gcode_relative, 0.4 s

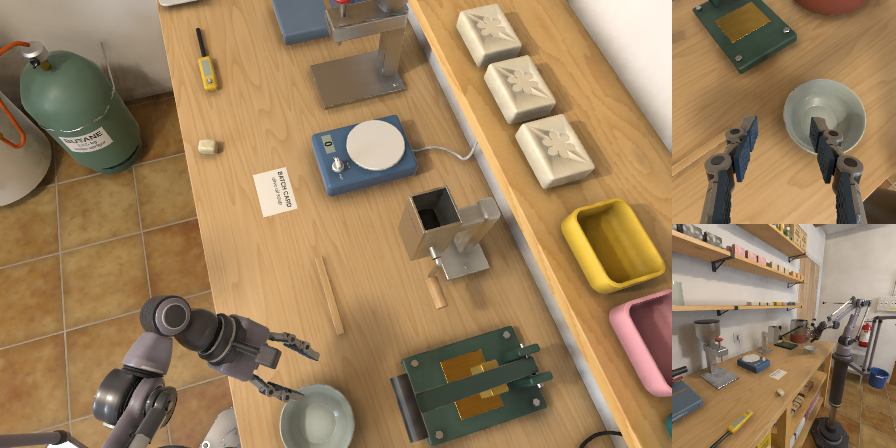R 272 -100 133, 12 -69 -71, -99 -13 -4, 52. Camera 240 -177 867, 35 18 -92, 48 -88 1

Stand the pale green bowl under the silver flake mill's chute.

G91 G1 X-8.7 Y-21.6 Z-32.0 A-5.8 B16.3 C14.8 S52.2
